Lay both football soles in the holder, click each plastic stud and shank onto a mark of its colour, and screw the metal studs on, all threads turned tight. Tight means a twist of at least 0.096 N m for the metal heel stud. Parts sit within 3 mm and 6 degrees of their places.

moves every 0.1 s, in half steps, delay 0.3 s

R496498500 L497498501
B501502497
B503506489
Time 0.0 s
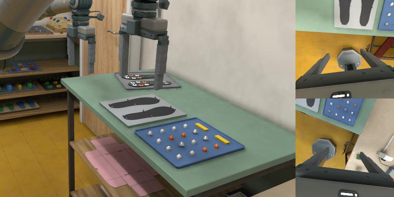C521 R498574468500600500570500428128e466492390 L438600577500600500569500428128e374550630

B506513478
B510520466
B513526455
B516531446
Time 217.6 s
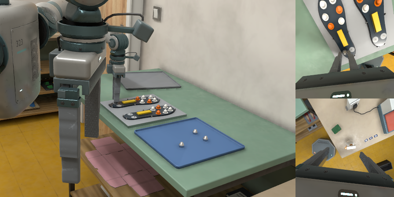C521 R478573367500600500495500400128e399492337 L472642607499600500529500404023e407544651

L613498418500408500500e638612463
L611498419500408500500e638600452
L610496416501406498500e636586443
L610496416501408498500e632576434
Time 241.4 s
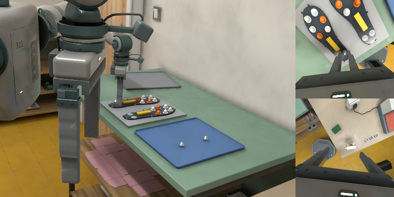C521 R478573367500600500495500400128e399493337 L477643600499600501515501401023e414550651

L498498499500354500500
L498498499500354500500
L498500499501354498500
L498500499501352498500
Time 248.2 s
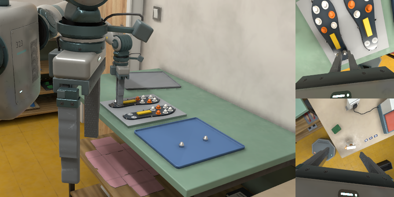C521 R478573367500600500495500400128e399493337 L477643600500600500539500408023e414549651

L498498499500354500500
L498498499500352500500
L498500499500352500500
L498500499500354500500
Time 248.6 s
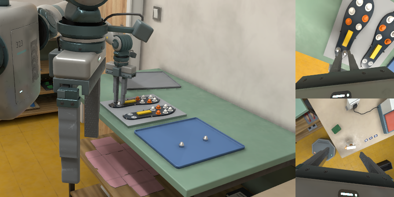C521 R478573367500600500495500400128e399493337 L477643600499600500594501467023e414549651

L498498499500354500500e496504502
L498498499500354500500
L498498499501354498500
L498498499501354498500
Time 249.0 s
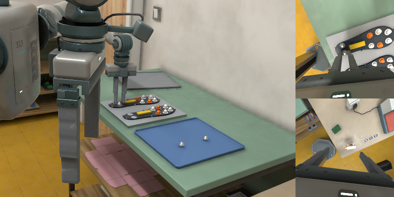C521 R478573367500600500495500400128e399493337 L477643600499600500588501547023e414549651

L498498499500354500500
L497498501500352500500
L497500501500352500500
L499500502500352500500
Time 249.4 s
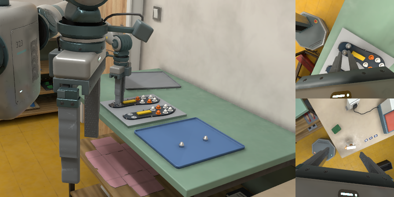C521 R478573367500600500495500400128e399493337 L477643600500600500525500597023e414550651

L498498499500354500500
L498500499500354500500
L498510499500354500500
L498520499500360500500
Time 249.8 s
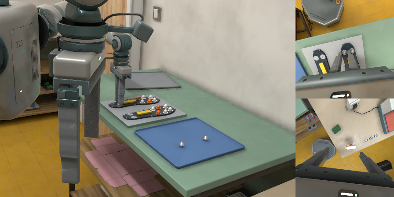C521 R478574367500600500495500400128e399493337 L477643600500600500445501583023e413549651

L500520500500398500500
L499512502500444500477
hold
hold
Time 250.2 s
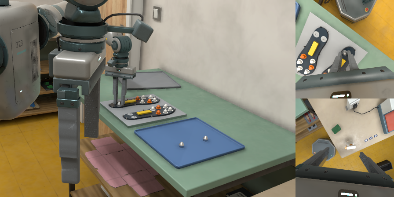C521 R478574367500600500495500400128e399493337 L477645600500600500402500517023e414550651

hold
L498500499501508498500
L498500499501546498500
L498500499501592498500
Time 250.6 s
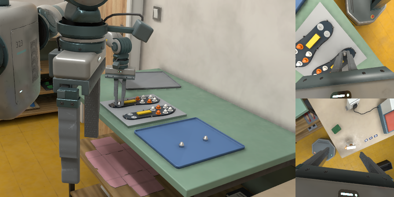C521 R478574367500600500495500400128e399493337 L477646600500600500400500502017e414550651

L498500499500628500500
L498500499500644500500
L498500499500648500500
L497500498500648500500
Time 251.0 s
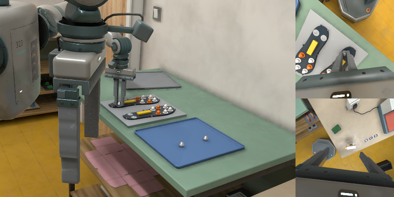C521 R478574367500600500495500400128e399493337 L477646600501600500405501531017e414550651

L496500500500648500500
L496500500500648500500
L496500500500650500500
L497500501500650500500
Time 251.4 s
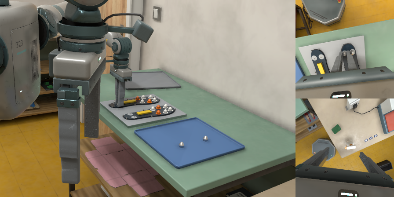C521 R478574367500600500495500400128e399493337 L477646600500600500459500591017e415550651

L497500501500650500500
L497500501500648500500
L497500501500648500500e502510501
L497500501500650500500
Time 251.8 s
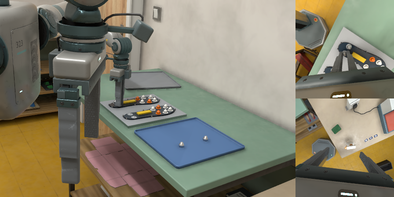C521 R478574367500600500495500400128e399493337 L477646600500600499541501591017e415550651

L497500501500650500500
L499500502500650500500
L499500502500648500500
L499500502500648500500
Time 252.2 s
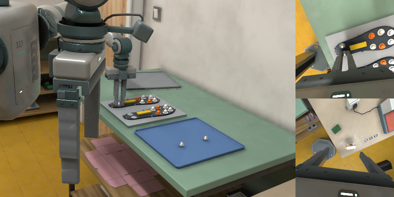C521 R478574367500600500495500400128e399493337 L477646600500600499595501530017e415551651

L499500502500650500500
L499500502500650500500
L499502502500650500500
L499502502501648498500
